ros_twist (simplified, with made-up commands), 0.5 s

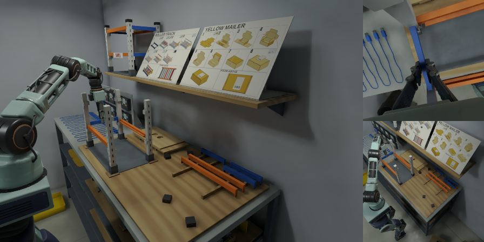R 464 518 173, 7 0 -100, 0 -100 0, 13. Base. Camera 70 -777 568, 59 75 -30, 79 -62 1

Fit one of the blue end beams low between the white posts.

twist: {linear: {x: 0.000, y: 0.001, z: -0.026}, angular: {x: 0.00, y: 0.00, z: 0.00}}
gripper: {position: 0.000}
cmd_vel: {linear: {x: 0.000, y: 0.000}, angular: {z: 0.000}}
